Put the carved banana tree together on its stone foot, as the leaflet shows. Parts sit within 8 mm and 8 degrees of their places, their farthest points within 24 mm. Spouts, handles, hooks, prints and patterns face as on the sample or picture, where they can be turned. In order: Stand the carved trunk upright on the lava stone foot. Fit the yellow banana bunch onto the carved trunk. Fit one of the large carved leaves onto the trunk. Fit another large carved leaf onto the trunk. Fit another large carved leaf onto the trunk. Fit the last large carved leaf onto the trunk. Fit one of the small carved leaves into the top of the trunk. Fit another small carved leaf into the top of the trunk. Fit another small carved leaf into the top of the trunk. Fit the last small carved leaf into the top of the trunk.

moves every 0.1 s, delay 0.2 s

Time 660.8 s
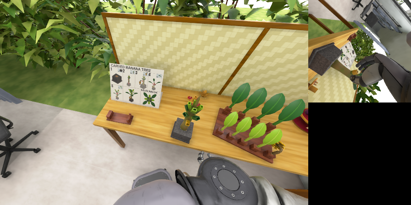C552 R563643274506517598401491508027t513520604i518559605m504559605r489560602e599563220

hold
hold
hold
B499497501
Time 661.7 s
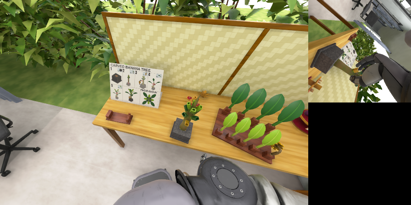C552 R565644271508519598401490510028t513519604i518559605m504559605r489560602e601563222

B479446518
B478440519
B477436520
B476435520
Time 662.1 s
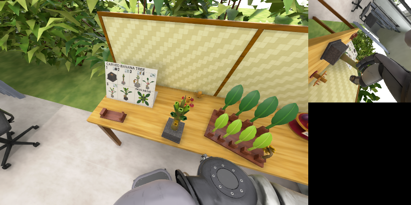C552 R565644272508519598401490510028t513519604i518559605m504559605r489560602e600563222

B476435521
B476436520
B478440519
B480445517
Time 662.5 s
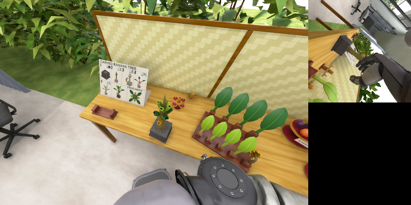C552 R565644272508519598401490510028t513519604i518559605m504559605r489560602e603563222

B482452516
B485460513
B488470510
B492480506
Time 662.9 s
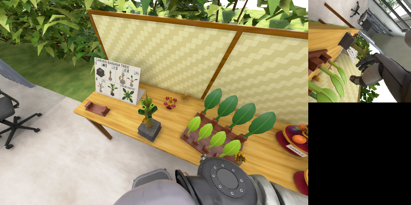C552 R564644272508519598401490510028t513519604i518559605m504559605r489560602e600563222

B496490503
hold
hold
hold
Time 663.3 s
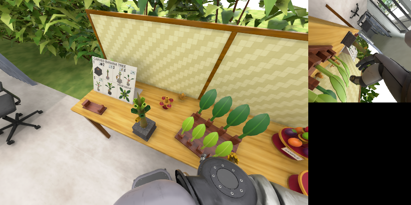C552 R564644272508519598401490510028t513519604i518559605m504559605r489560602e598563222

hold
R505502497498503500500
R509504494496506501500
R515506488493511501500
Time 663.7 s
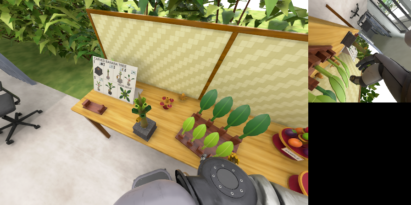C552 R565644272508519598401490510028t513519604i518559605m504559605r489560602e599563222

R521508483491514502500
R526510479488517502500
R529511477487519503500
R530510477486520503500e497491497
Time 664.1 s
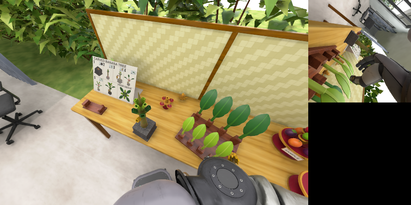C552 R569646268517525595402490520028t513519604i518559605m504559605r489560602e598562220

R530509477486521503500e498490500
R527508478486521503500
R524507479487521502500
R521507484488520501500e498491500
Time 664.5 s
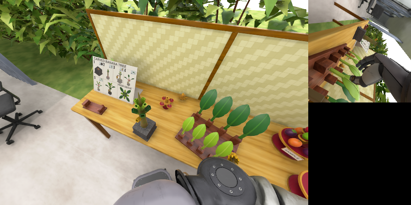C552 R581650260537541583410492544028t513519604i518559605m504559605r489560602e597558218

R519508489489518500500e501494505
R517510498492513499500e504500509
R515510505495508499500
R510508506
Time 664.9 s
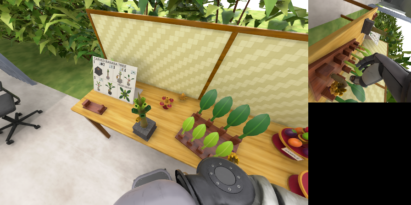C552 R588653254552551568422497562028t513519604i518559605m504559605r489560602e597556219

R505504504499502500500
hold
hold
hold
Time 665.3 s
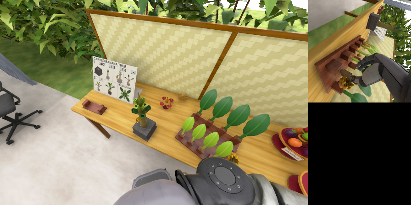C552 R592656255556553564425500566028t513519604i518559605m504559605r489560602e597557220

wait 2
R503504506
R507509512499500500500
R512513518
R514515520t500504500i500497500m500496500r500495500
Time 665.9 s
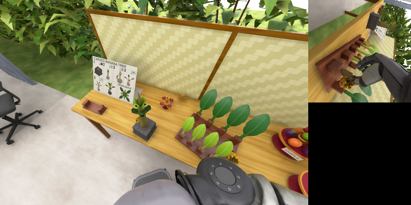C552 R593656256556553563425500567028t513519604i518559605m504559605r489560602e598558220

R514514518t500505500i500496500m500495500
R511512515i500496500m500495500r500495500
R507507510500500499500t500504500i500496500m500495500r500494500
Rt500503500i500496500m500495500r500495500
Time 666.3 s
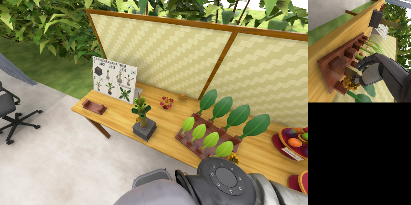C552 R596660261556554563425500566022t513522604i518557605m504556605r489556602e599561222

Rt500503500i500496500m500495500r500494500
Rt500504500i500496500m500495500r500494500
Ri500496500m499500500r500494500
R499499500t499500500i500495500m500501500r500494500
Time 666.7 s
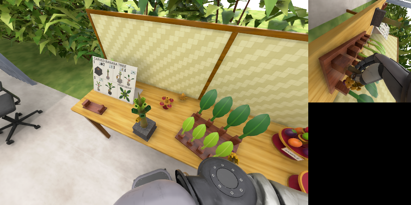C552 R598662263556553563425501566012t513526604i518552605m504550605r489549602e600563224

R500494501i500498500m500499499r500498500
R499488501t500505499i500498499m500497499
R499481501t501510497i500497498m500496499
R499476500t501513496i500495498m500496499r500499499
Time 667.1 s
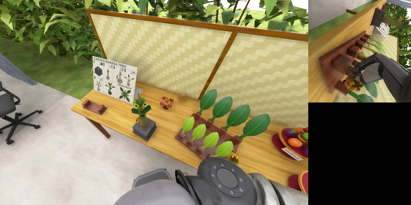C552 R598662263556553563425501566011t513526605i518549606m503550605r489544603e600562224

R499473500r501498499e493474497
R499474501r501497499
R498481501i499494498m501496498
hold
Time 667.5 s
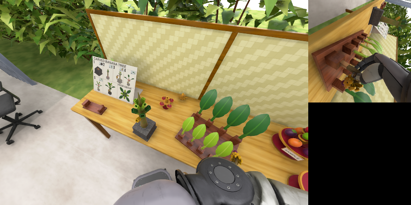C552 R599655263556554563425501567008t513529604i518550605m503549605r489544603e598554223

hold
hold
hold
R500492499498502499500
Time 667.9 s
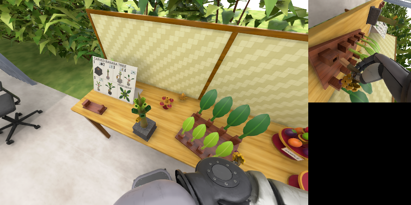C552 R598651264556554563425501567008t514529604i517550605m504548605r490544603e597551223

R501486497495504499500t499510497r500499499
R502486493491508498500e493476506
R502492490487512497500e494478510
R502501488484515496500e496484510
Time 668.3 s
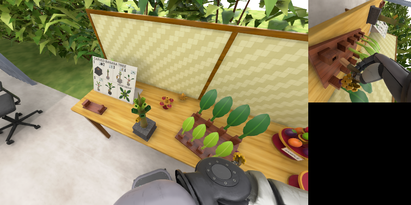C552 R599650263558554561427502568008t514529604i517550605m504548605r490544602e596549223

R502507487482517495500t499509497i500495498r500498499
R502512486482518495500
R501514486482519495500
R499516487482519496500
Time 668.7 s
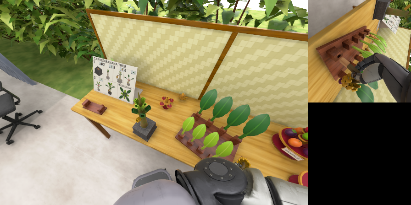C552 R601649258569561540439518577008t514528604i517550605m504548605r489544602e595542226

R498517488482520496500
R497518490483520496500
R496518490483521495500
R495518491484522495500
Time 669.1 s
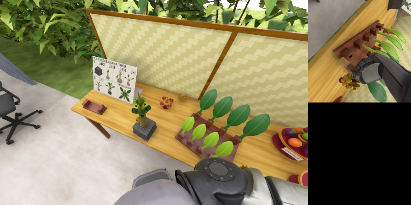C552 R601655253577562512458536583008t514528604i517549605m504548605r489544602e596545228

R493517491484522495500
R490516493485523495500e512533519
R487514495485523495500
R483512498487524495500
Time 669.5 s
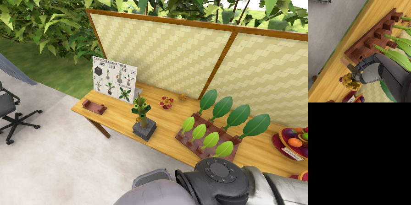C552 R601660250580559487477550583008t514528604i517549605m504548605r489544602e600551232

R480509501488524495500
R476506504490525495500
R472503507491525495500
R466499511493526495500
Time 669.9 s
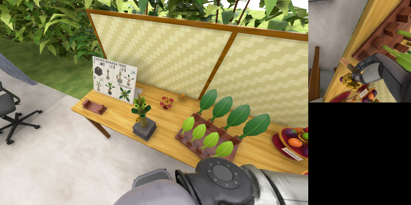C552 R596664248576550459501562578008t514528604i517549605m504548605r489544602e603562240

R461495514495526495500
R455491518498526494500
R450487521500526494500
R445483523502525493500
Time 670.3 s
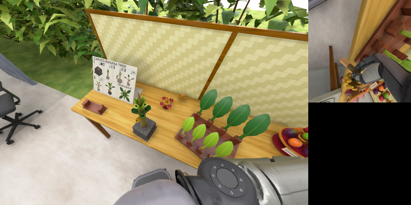C552 R585664251561542433528568568008t514528604i517549605m504548605r489544602e602575257

R444481523504524493500
R448481520505520494500
R456483517505517495500
R470488511504511496500t498510497i500496499
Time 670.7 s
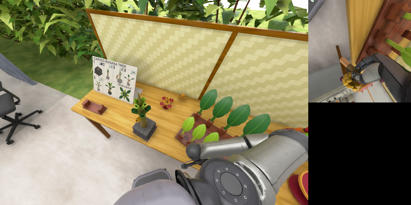C552 R567659257544541420550563560008t514528604i517549605m504548605r489544602e595579276

hold
hold
R498499500500501500500
hold
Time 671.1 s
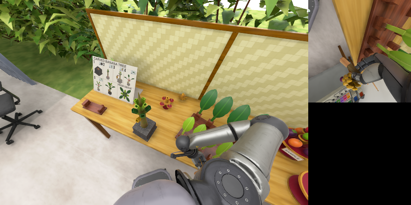C552 R558656261537543417559558556008t513528604i518549605m504548605r489544602e591580283

hold
R488496504502504499500
R476491508504507497500
R460485514507512495500e477503530
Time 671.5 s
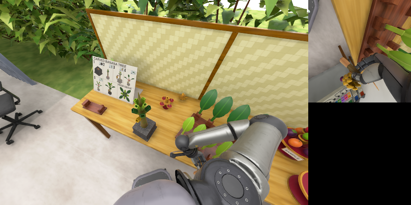C552 R558656261536543417559558556008t513528604i518549605m504548605r489544602e591580284

R450481518510515494500e468502536
R442478520513518493500e460497541
R439476520514518493500e451486545
R438475520515519493500e446482542
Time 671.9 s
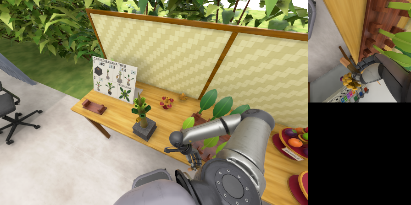C552 R548652264529547417567552553008t513528604i518549605m504548605r489544602e585580291

R439475520516519492500e447480537
R441475519516519492500e449484529
R443475518517518493500e450480525
R445475517517518493500
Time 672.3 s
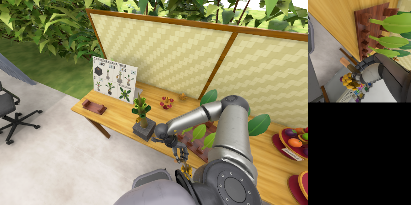C552 R526644272515560422582537544008t513528604i518549605m504548605r489544602e565575307

R447476516517518493500e450476515
R449477515517518493500e453478511
R451477515517518494500
R453477515516519494500
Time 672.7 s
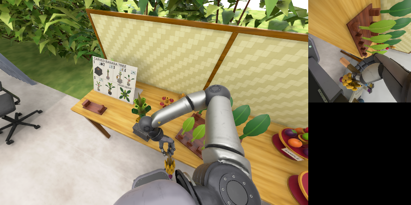C552 R511638277507572431591524534008t513528604i518549605m504548605r489544602e553570311

R454477515516519494500
R456478515516519494500
R458478515516519494500
R460479514516519494500
